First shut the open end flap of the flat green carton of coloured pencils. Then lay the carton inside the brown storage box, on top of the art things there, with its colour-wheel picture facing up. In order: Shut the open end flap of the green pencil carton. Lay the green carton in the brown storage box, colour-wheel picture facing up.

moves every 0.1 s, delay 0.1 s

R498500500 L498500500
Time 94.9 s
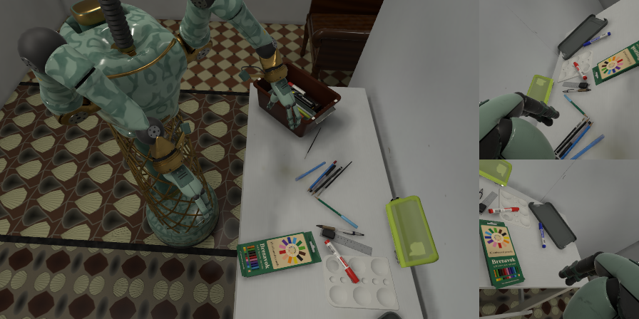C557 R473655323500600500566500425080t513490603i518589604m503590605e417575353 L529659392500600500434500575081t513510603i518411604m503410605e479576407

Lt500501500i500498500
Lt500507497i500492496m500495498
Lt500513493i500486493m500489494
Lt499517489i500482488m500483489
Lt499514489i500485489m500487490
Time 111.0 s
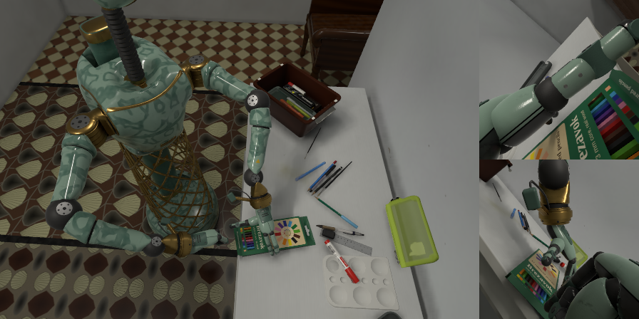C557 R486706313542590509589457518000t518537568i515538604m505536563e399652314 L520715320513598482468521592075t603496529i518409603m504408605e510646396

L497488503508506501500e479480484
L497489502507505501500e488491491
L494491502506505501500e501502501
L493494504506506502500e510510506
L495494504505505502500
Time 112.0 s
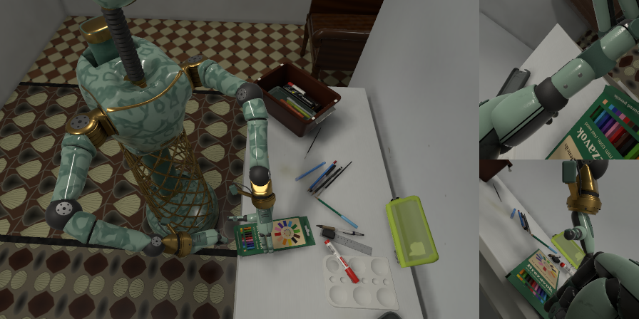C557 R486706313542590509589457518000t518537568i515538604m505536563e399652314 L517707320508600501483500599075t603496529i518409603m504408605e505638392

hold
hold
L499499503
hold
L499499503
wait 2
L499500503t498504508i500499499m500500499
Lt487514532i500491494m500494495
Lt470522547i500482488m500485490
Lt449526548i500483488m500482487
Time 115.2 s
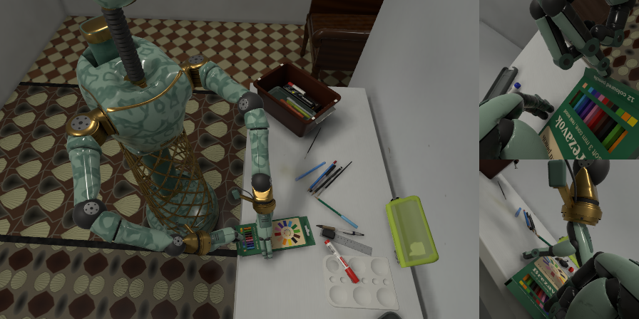C557 R497711317541591510588458523000t518537568i515538604m505536563e411657316 L518717321508600500487501599081t513522597i518401598m504400599e505645391

hold
L497499502
hold
hold
Lt501501500i501504503m500503504
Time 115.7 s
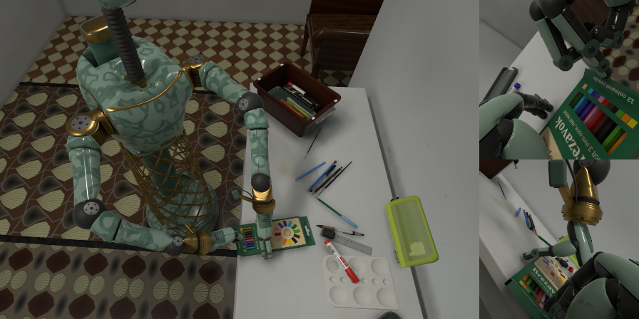C557 R497711317541591510588458523000t518537568i515538604m505536563e411657316 L518717321508600500487501599081t513521598i518400598m504400599e505645391

Lt502497502m500503503
Lt503491505m500503503
Lt503492504i500504502m500506503
Lt499489504i500504502m500506503
Lt498490503i500504502m500506503
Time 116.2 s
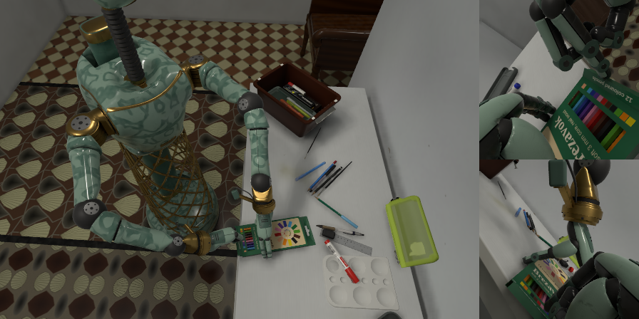C557 R497711317541591510588458523000t518537568i515538604m505536563e411657316 L518717321508600500487501599081t516514602i518405601m504405603e505645391

Lt497491502i500504502m500504502
Lm500506502
Lm500509502
Lt499490501m500510502
Lt500486502i500504502m500510502
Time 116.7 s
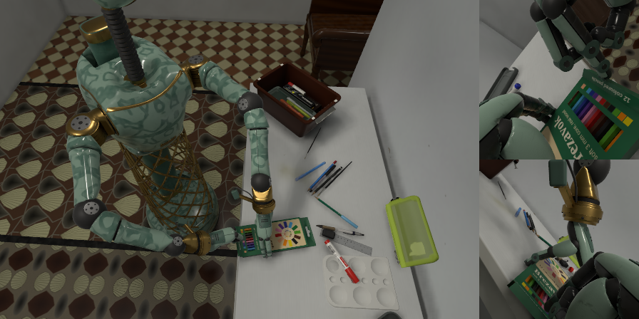C557 R497711317541591510588458523000t518537568i515538604m505536563e411657316 L517717321508600500487501599081t513511603i518406602m503408605e505645391

Lt501480503
Lt501481502
R499501501
R499503501
R500506501 Lt501486502i500501501
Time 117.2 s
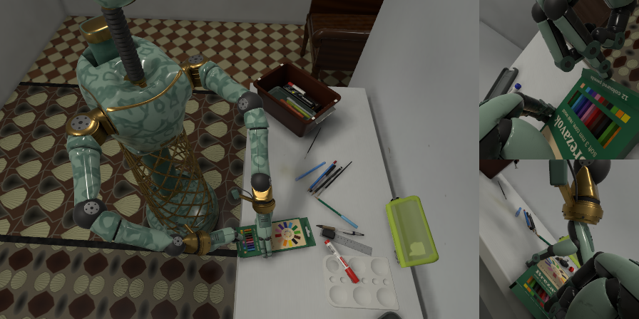C557 R497712317541591510588458523000t518537568i515538604m505536563e411658316 L517717321508600500487501599081t515507603i518405602m503407605e505645391

R500508502 Lt501483502i500502501
R500509502 Lm500510502
R501508502i500502501
R502505502 Li500504502
R503503502 Lt500484502i501506503
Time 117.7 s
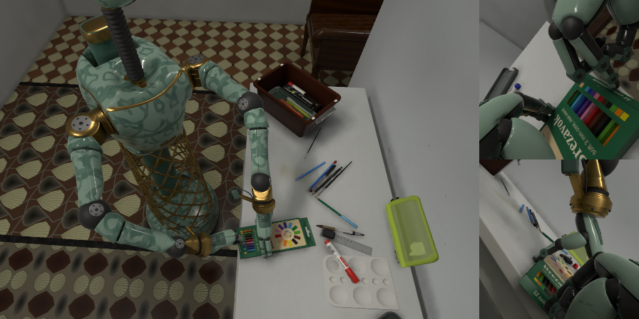C557 R497716317541591510588458523000t518537568i515539604m505536563e412661317 L517717321508600500488501599081t516506604i518403601m503405605e505645391

R502501502
R502500502i499502501
R501500502i499503501
hold
R498499501
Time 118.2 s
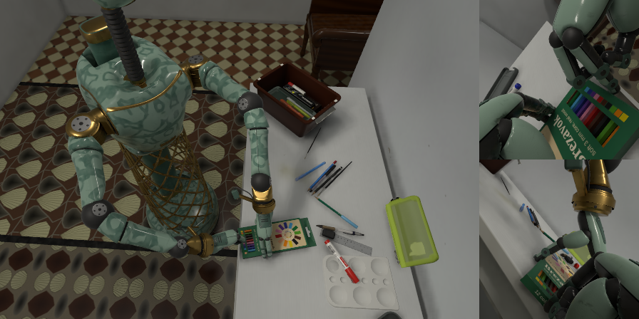C557 R498717317541591510588458523000t518537568i515537604m505536563e414662318 L518717321508600500487501599081t515506604i519404601m503405605e505645391

R495498501i499505502
R492496500
R490494500
R491495500i499500500
R494497500i500499500
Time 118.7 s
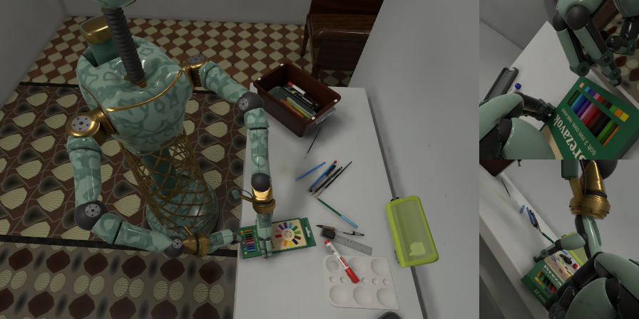C557 R495715317541591510588458523000t518537568i514541605m505536563e411660316 L518717321508600500487501599081t515506604i519404601m503406605e505645391

R497499501
R498499501 L499501503
hold
hold
R500497497 L498499503
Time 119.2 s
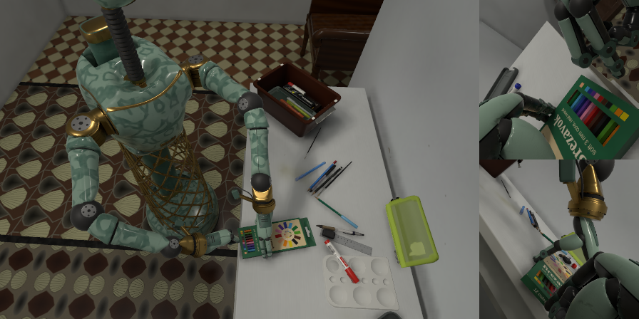C557 R494714316541591510588458523000t518537568i514540605m505536563e409660316 L518717321508600500487501599081t515506604i519404601m503406605e505645391

R499494491 L498496503
R497489485 L499491503
R494485480 L499484502
R486483480 L498480503
R477482484 L498479503
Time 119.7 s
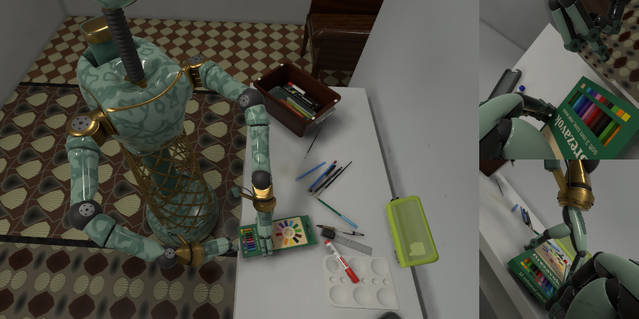C557 R492709308541591510588458523000t518537568i514540605m505536563e409657315 L518712321508600501487501599081t516506604i519404601m503406605e506642392

R469482488 L498483503
R465483491 L498488503
R465485493
R468487494
R477490496
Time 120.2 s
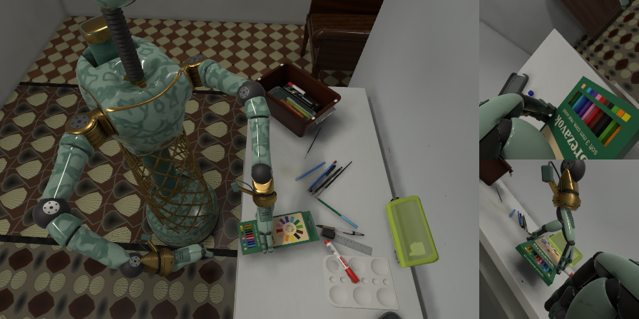C557 R475700301541591510588457523000t518537568i514540605m505536563e394650314 L517706321508600500488501599081t516506604i519404601m503406605e506638394

R486493499
R493497500
R498499501 L499499502
hold
hold
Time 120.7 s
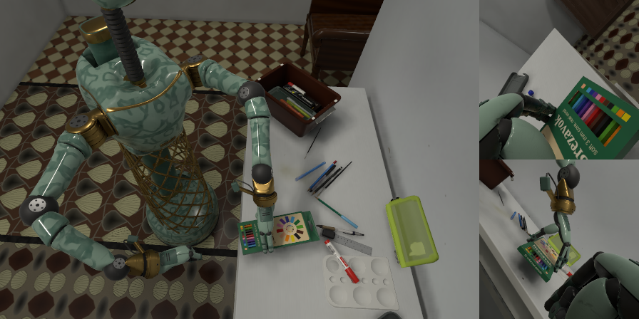C557 R469698300541591510588458523000t518537568i514540605m505536563e388648314 L518706321508600500487501599081t516506604i519404601m503406605e506638394

L501497506500499500500
L504495510500496500500
L508491517499492500500
L511487523499489500500e501480511
L514482529500486500500e499475513
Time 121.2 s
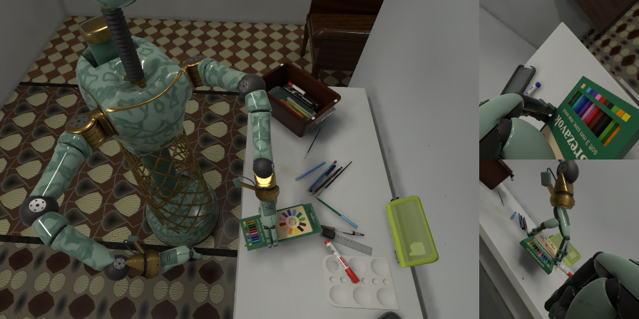C557 R469698300541591510588458523000t518537568i514540605m505536563e388648314 L521703326508600501479501598081t516506604i519404601m503406605e506633396

L517480534500483500500e495471514
L519479535500481500500
L519478536500481499500
L519478536500481499500
L520479536500481500500
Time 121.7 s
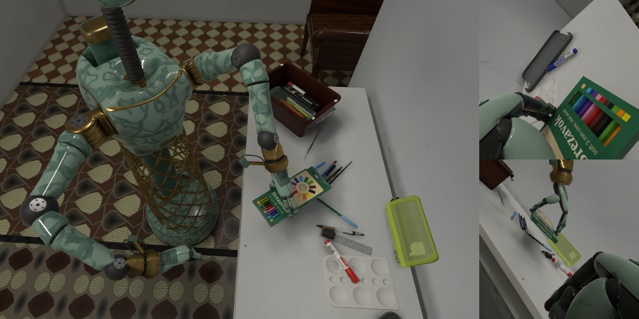C557 R469698300541591510588458523000t518537568i514540605m505536563e388648314 L531691343508600502448502585081t516506604i519404601m503406605e502616404

L520479536500481500500
L520480536500482500500e500489521
L518482537500482500500e500491521
L516485538500481500500e497491517
L514489539501481499500e494492513
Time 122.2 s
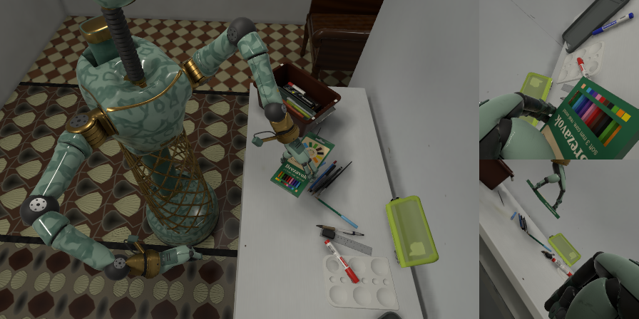C557 R469698300541591510588458523000t518537568i514540605m505536563e388649314 L542680363506600504422502562081t516506604i519404601m503406605e499607416

L512493540501481499500e493493510
L509497540500481500500e492493506
L507501541500481500500e492493504
L506502542500482500500
L507502542500482500500
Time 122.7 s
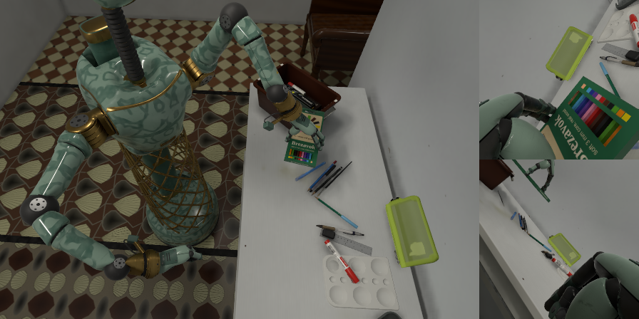C557 R469698300541591510588458523000t518537568i514540605m505536563e388649314 L548678385504600505405503530081t516506604i519404601m503406605e494601423

L507502542500481500500
L506502542501481499500
L506502542501482499500
L507502542500482500500
L507502542500481500500e506502510
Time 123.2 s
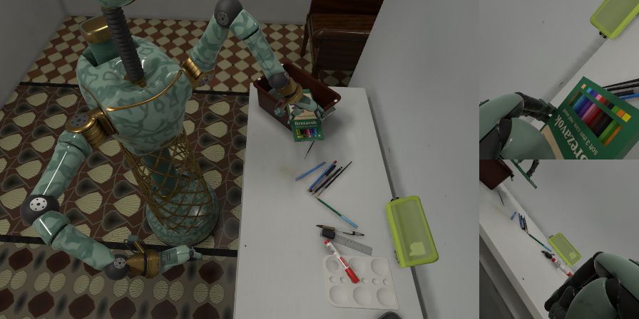C557 R469698300541591510588458523000t518537568i514540605m505536563e388649314 L552679408503600506400503495081t516506604i519404601m503406605e491599425

L507502542500481500500e507503508
L506502542500481500500e506503501
L506501542501482500500e506503498
L506501541501482500500e508505497
L506502539500482500500
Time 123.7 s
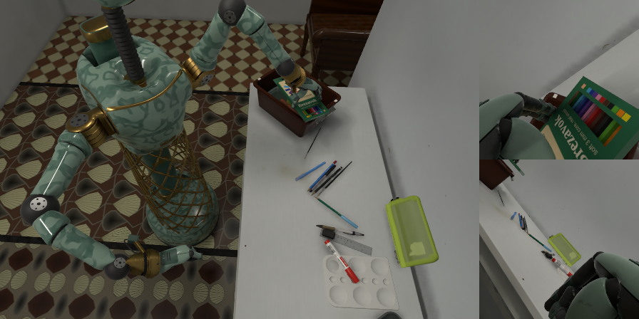C557 R469698300541591510588458523000t518537568i514540605m505536563e388649314 L556680431500600505408502460081t516506604i519404601m503406605e493600429

L505501534500484499500
L504501529500487499500
L502500520501492500500
L501500512501495500500
hold
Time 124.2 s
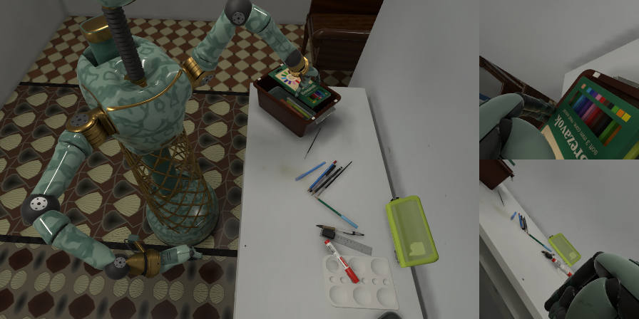C557 R470698300541591510588458523000t518537568i514540605m505536563e388649314 L559681446499600505420502439081t516506604i519404601m503406605e497602432

L499499501
hold
hold
hold
L499500501
L499502501
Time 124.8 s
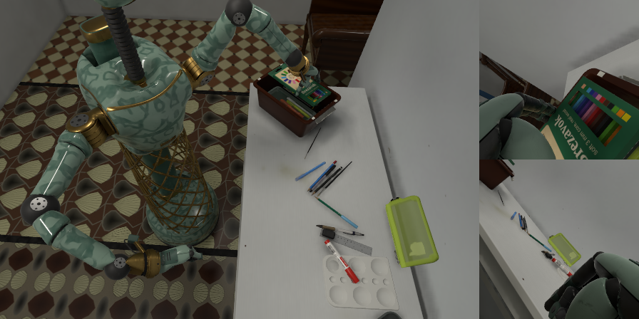C557 R470698300541591510588458523000t518537568i514540605m505536563e388649314 L559681447499600505421503438081t516506604i519404601m503406605e497602432

L498506500
L498512500
L498518499
L498523499500499499500
L498526499
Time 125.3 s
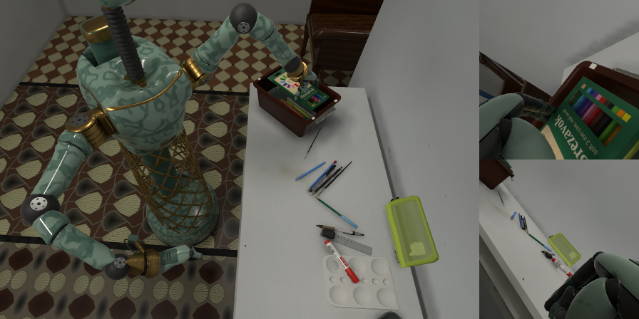C557 R470698300541591510588458523000t518537568i514540605m505536563e388649314 L559687446499600505421503438081t516506604i519404601m503406605e500604428

L498524499
L497520500
L497515501
L498511501
L498507501
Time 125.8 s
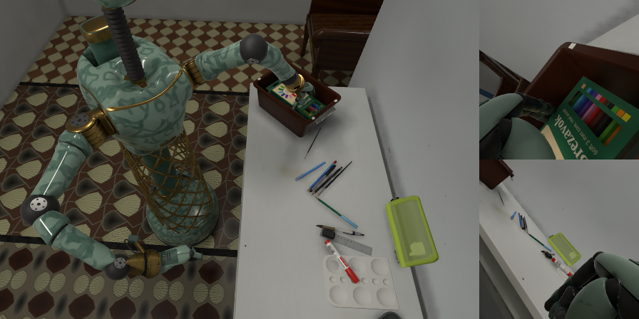C557 R470698300541591510588458523000t518537568i514540605m505536563e388649314 L559698446500600506422503438081t516506604i519404601m503406605e507615412

L498505501
L498503501
hold
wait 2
L499501500
L499502499
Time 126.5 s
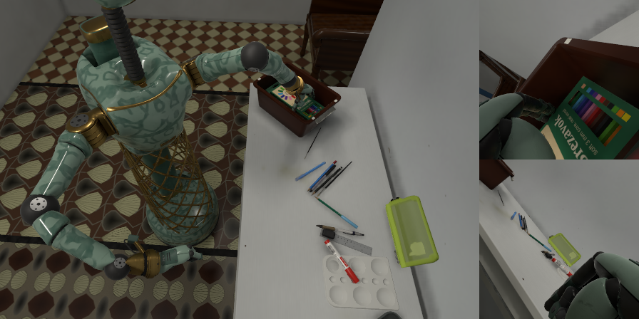C557 R469698300541591510588458523000t518537568i514540605m505536563e388649314 L558700446500600505422503438081t516506604i519404601m503406605e507619409

hold
hold
L499501500499500500500
hold
hold
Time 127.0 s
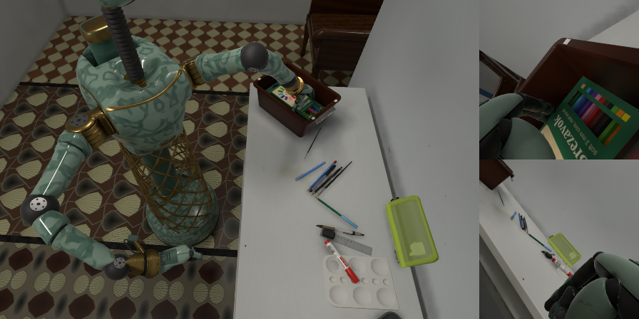C557 R469698300541591510588458523000t518537568i514540605m505536563e388649314 L559700445500600505422503438081t516506604i519404601m503406605e507619409

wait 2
Lt500489502i500501501m500507502
Lt500498500i500501500m500502500
Lt500501500i500499499m500499499
Lt500502500i500498499m500498499
Lt500503500i500495497m500497498
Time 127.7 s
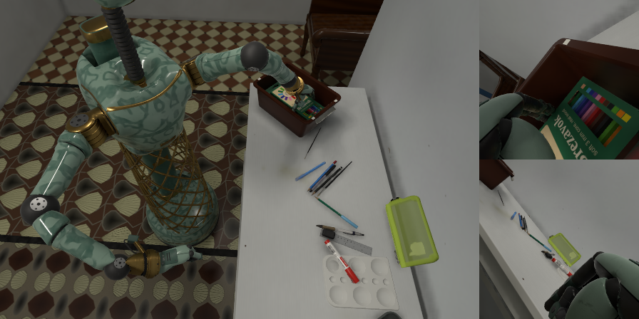C557 R469698300541591510588458523000t518537568i514540605m505536563e388649314 L559700445500600505422503438081t516509603i519404601m503404605e507619409

Lt500504499i500492495m500495497
L498499501t499512494i500492492m500491492
L498497501t497511494i500492492m501496495
L498490501t497508495i500499497m501500498
L498482501i499503502
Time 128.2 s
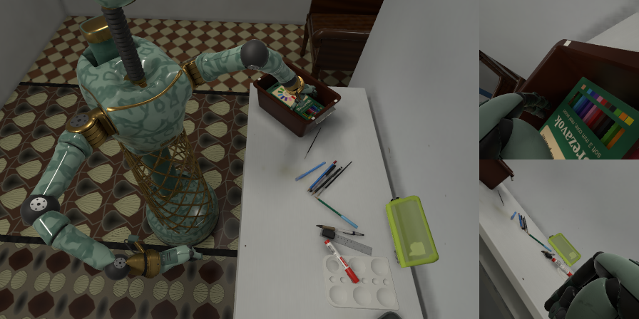C557 R470698300541591510588458523000t518537568i514540605m505536563e388649314 L559699445500600505422503438081t514520599i518395594m503397598e507618409

L499474501t500501499i499505504
L498467501
L492464500
L486466499
L478470497
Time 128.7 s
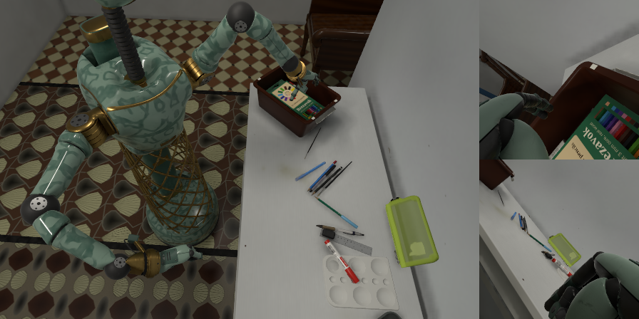C557 R470698300541591510588458523000t518537568i514540605m505536563e388649314 L556683445500600505422503438081t513522597i518400597m504399599e498603427

L470474496e466484496
L467477496e464486489
L468480496e466491484
L476486497e474496482
L486492498e485500485
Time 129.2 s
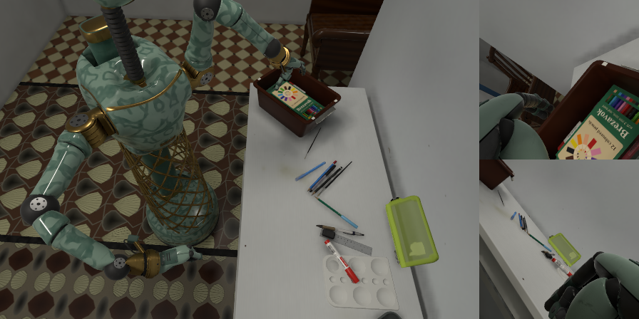C557 R469698300541591510588458523000t518537568i514540605m505536563e388649314 L541670443500600505422503438081t513522597i517400598m504399599e479594426

L494497500e494501491
hold
R500499502
hold
hold
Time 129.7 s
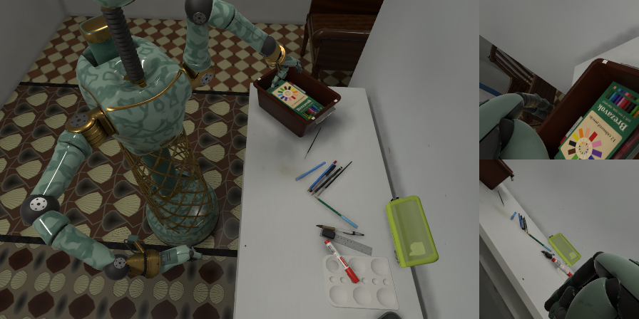C557 R469698300541591510588458523000t518537568i514540605m505536563e388649314 L539668442500600505422503438081t513522597i517400598m504399599e474594422

hold
L500499501
hold
hold
hold
hold
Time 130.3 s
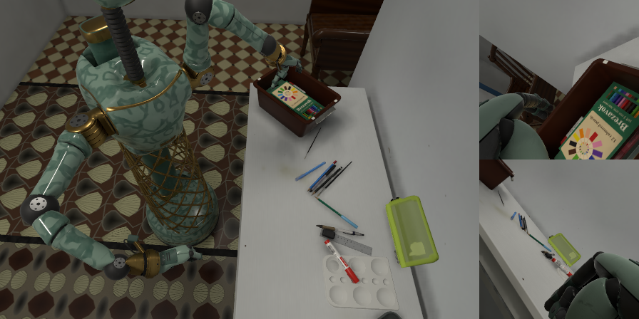C557 R469698300541591510588458523000t518537568i514540605m505536563e388649314 L539668443500600505422503438081t513522597i517400598m504399599e474594422

hold
hold
hold
hold
hold
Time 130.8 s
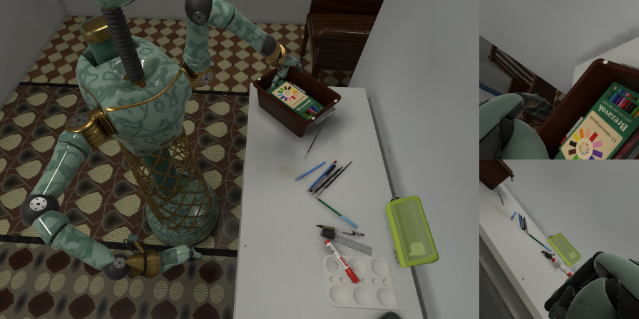C557 R469698300541591510588458523000t518537568i514540605m505536563e388649314 L539668443500600505422503438081t513522597i517400598m504399599e474594422

done
